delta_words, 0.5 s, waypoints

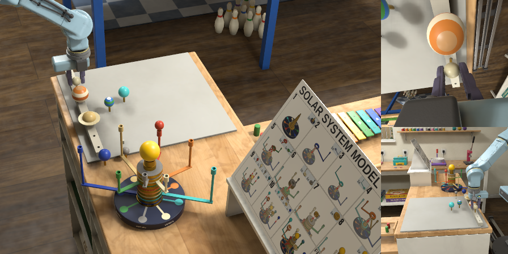R -286 1168 1547, -1 100 0, -94 -1 -35, 26. Base. Camera 1236, 3 66 75, 100 -4 0

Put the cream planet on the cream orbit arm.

R right 26 up 88 near 42 tipaway 0 close 26 B500500500
